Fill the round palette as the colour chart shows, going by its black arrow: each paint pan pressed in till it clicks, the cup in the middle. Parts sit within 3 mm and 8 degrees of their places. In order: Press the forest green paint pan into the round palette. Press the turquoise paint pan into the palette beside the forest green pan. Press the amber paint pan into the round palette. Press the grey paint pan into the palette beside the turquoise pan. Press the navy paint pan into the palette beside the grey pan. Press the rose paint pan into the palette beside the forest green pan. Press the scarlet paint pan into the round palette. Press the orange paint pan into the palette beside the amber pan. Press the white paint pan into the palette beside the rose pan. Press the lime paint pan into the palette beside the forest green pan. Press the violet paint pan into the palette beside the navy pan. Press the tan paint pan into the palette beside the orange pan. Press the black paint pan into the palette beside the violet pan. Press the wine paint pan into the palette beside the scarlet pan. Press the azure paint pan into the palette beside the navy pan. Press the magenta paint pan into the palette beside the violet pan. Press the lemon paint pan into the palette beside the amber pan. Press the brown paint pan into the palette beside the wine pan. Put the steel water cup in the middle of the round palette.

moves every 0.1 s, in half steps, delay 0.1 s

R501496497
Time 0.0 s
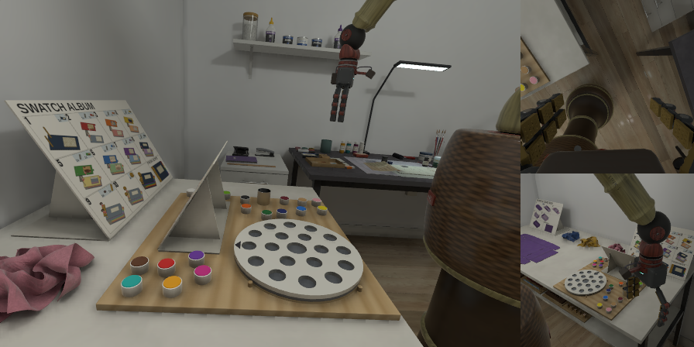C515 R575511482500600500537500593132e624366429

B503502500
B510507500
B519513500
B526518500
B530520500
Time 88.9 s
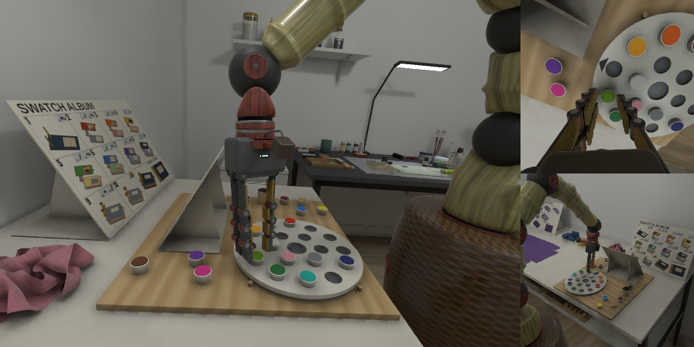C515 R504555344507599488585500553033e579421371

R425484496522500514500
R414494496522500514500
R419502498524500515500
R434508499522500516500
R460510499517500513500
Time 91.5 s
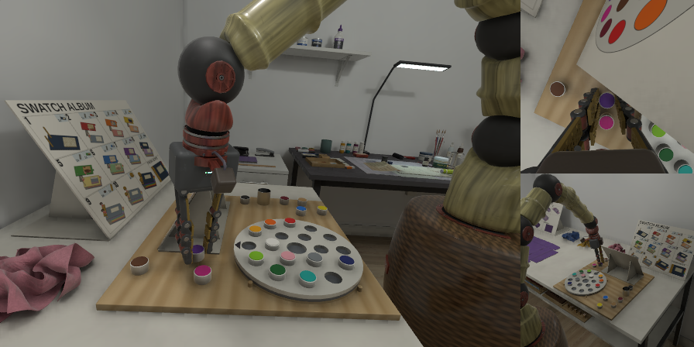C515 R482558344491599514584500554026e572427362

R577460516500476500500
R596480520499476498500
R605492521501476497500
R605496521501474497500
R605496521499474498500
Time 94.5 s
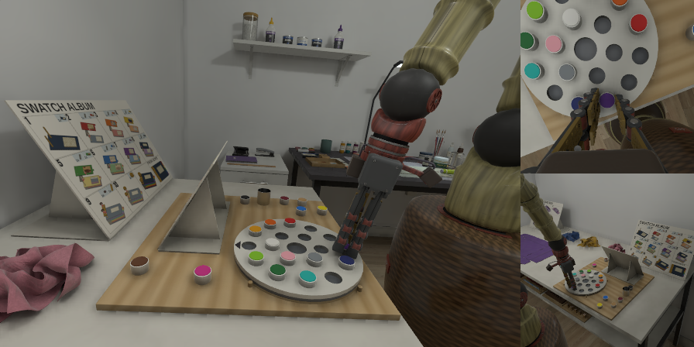C515 R551561358484599505531500595026e618407376

hold
hold
R503492501501500502510
R503494501501500502508
hold
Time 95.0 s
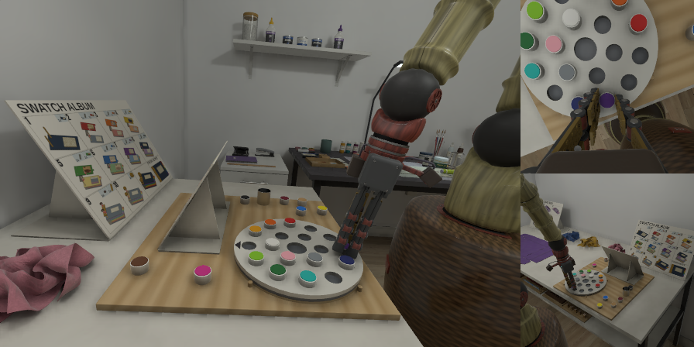C515 R551561358484599505530500595026e618407376

hold
hold
hold
hold
hold
R503482501
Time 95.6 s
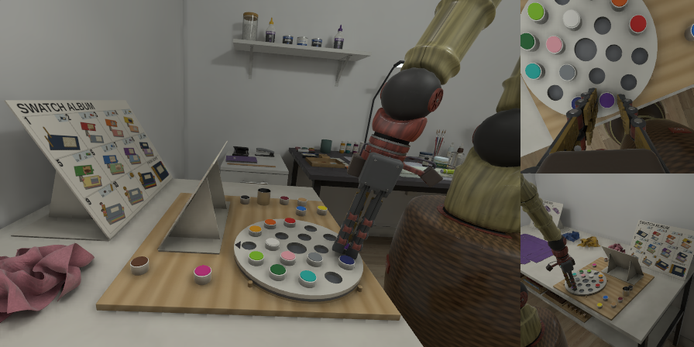C515 R551560358483598505531500595034e619407376

R502466506500500500503
R498462532499500496500
R492470564498500494500
R484482590497502492500
R482492601500502494503
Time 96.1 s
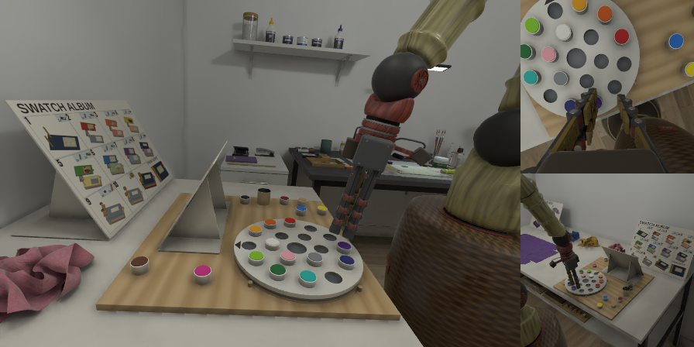C515 R549553369487599503531501595037e623404381

R481496606500500494500
R482498608500500494500
R483498610502500493500
R483498610502500493500
R483498610502500493500
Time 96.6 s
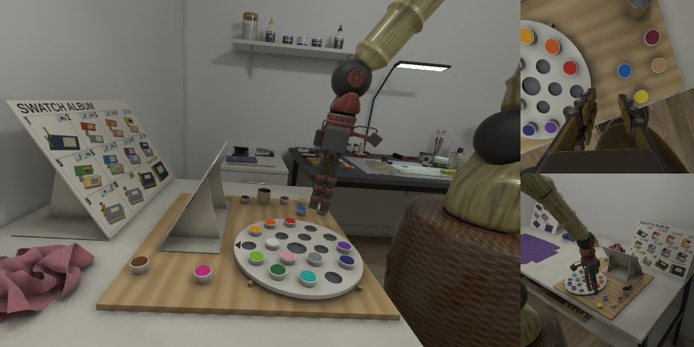C515 R544553397493600501530501595037e616405388

R484500607502500493500
R486506596502500493500
R489514578501500496500
R494518551501500496500
R498518526
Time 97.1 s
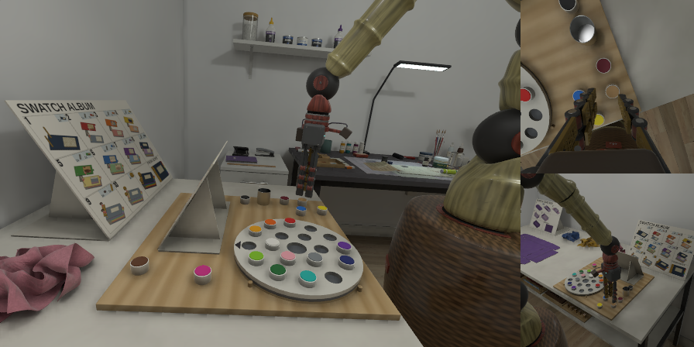C515 R540556419499600499530502595037e605408397

R501512508
hold
R503498501502500499500
hold
hold
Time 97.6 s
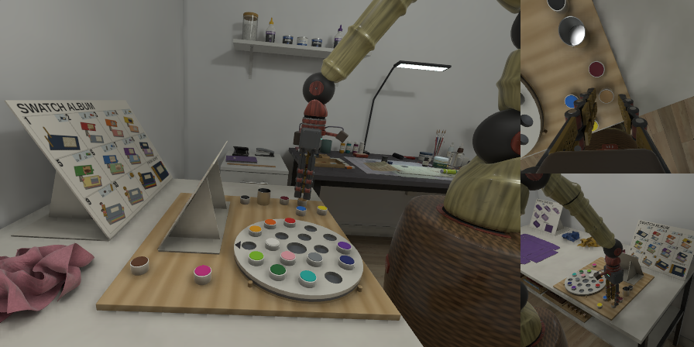C515 R539558420500600500530500595037e604409397

R502508499
R502516499
R502520499
R500516500500500500480
R501510502
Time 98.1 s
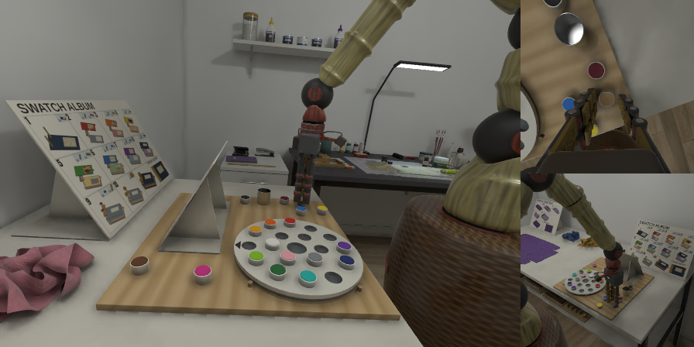C515 R539562420500600500530500595037e600411398

R503504501
hold
hold
hold
hold
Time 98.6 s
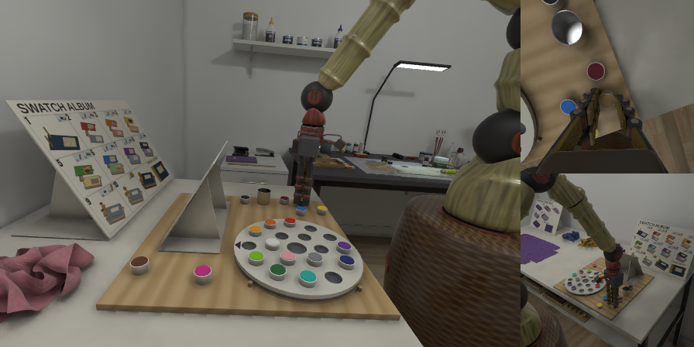C515 R539563420500600500530500595027e600411399

R501494502
R503490501
R503478501
R501464497
R495452480500502500500
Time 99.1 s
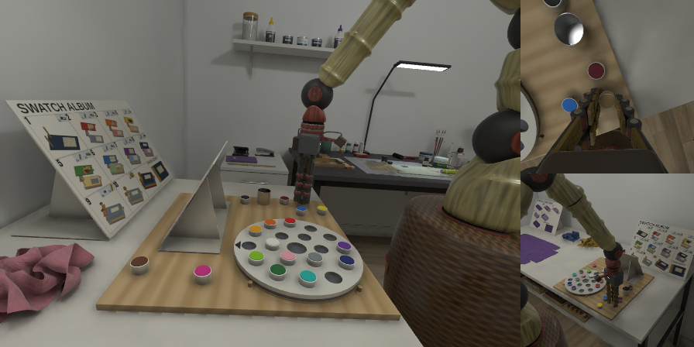C515 R539559420500600500530500595026e603410397

R488450458500504500500
R477464432500504500500
R471482415498504501500
R468494407
R468496405498504501500
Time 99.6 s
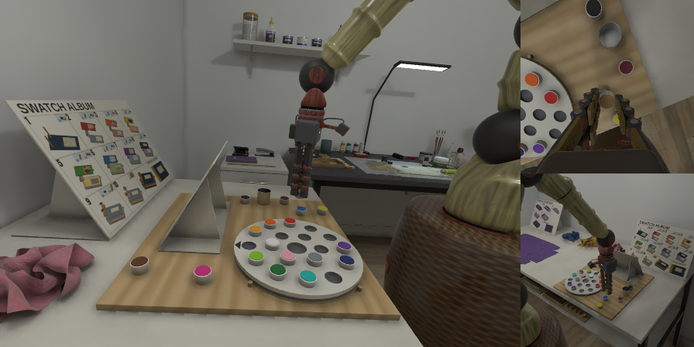C515 R533552402500600501534499594026e605407390

R468496405
R467498405496504501500
R467498405
R469500409496504501500
R472506419498504501500
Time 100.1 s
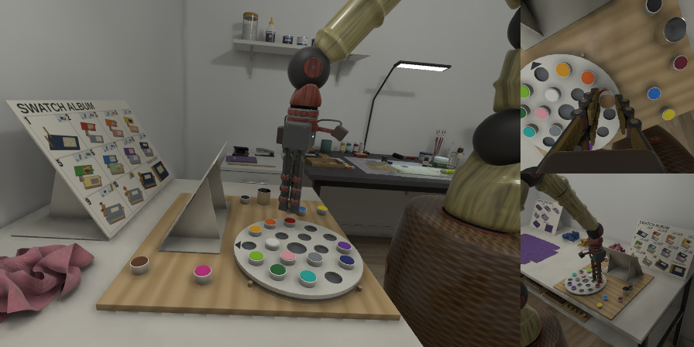C515 R523552376500600501537499593026e599409381

R479514433
R488518460498502501500
R497518484
R499510498496502501500
hold
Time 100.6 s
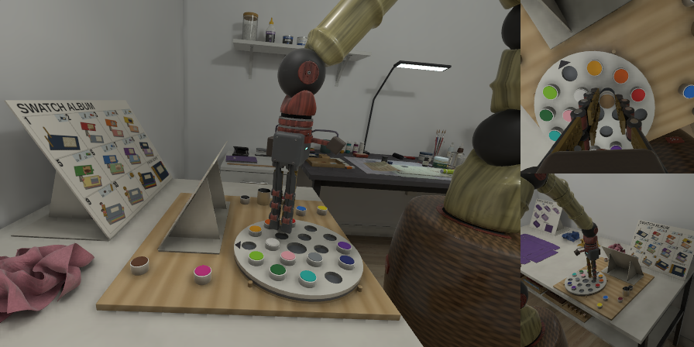C515 R520556367500600500539500592026e593412378

R503498501
hold
R503498501
R503506503
R503512503
R503514501
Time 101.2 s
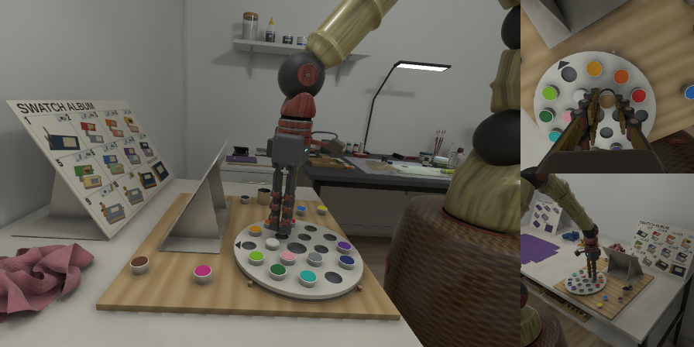C515 R520558367500600500539500592026e592413378

R501512502
R503514501
R503516501
R503514501
R503514501
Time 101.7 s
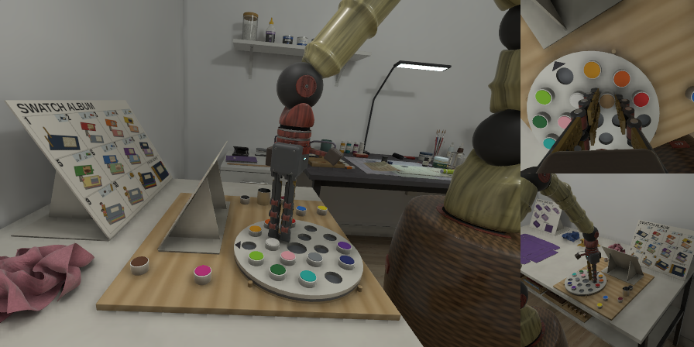C515 R520561367500600500539500592026e590414377

R503508501
R503500501
R503494501
R503492501
hold
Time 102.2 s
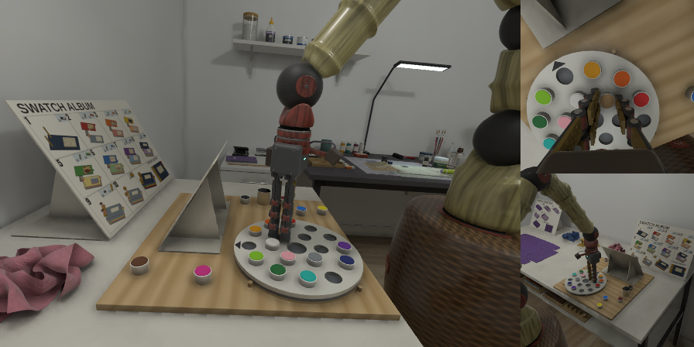C515 R520561367500600500539500592026e590414377

hold
R503494501500500500510
R503496501500500500508
hold
hold
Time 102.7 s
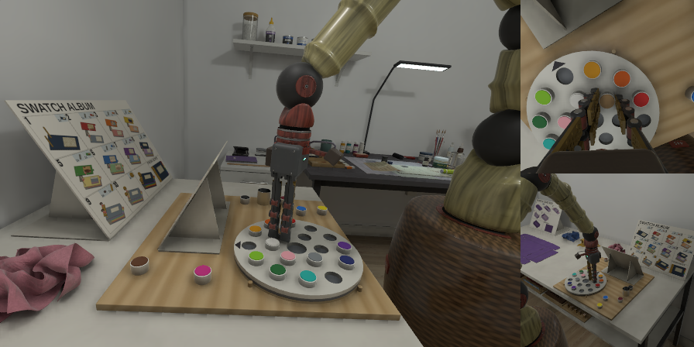C515 R520561367500600500539500592030e590414377

hold
hold
hold
hold
R503480501
R500464506
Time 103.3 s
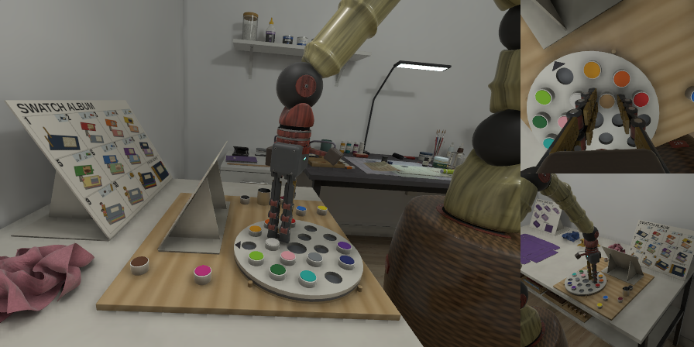C515 R520561367500600500539500592034e591414377

R490460531501500502503
R476468559
R463482584
R457492597
R455496602500500500500
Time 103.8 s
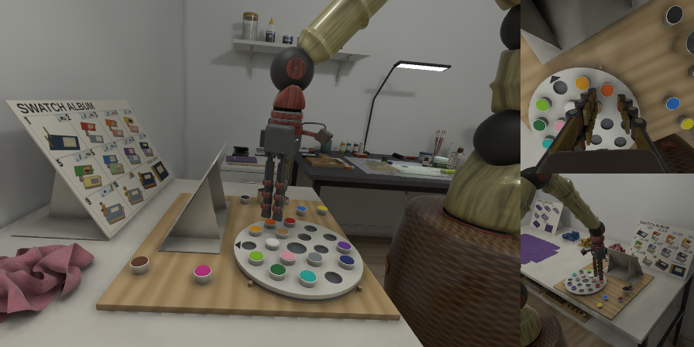C515 R514554381500600500539500592037e590413384

R455496602
R455498602
R458498599
R461504590
R468512574
